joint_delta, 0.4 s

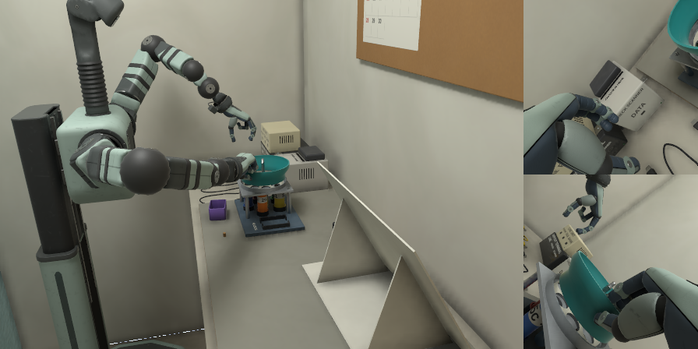R joints 121 65 44 135 -7 12 -93, 452 -84 159, 40 47 -78, 46 64 62, 0, tips 12 34 103, 19 43 105, 5 42 103, -9 36 47. L joints 152 38 46 126 57 0 -10, 469 189 196, 1 1 -100, -100 0 -1, 45, tips 12 -10 105, 20 -68 105, 6 -68 105, -9 -34 55. Torso joints 711. Base. Camera 288 -1310 620, 15 93 -35, 98 -18 -5

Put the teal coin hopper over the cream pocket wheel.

R460492488491462502462500t503527485i497486493m499486490r500500500 L500500500500500500500501t500500500i500500500m500500500r500500500 B500500500
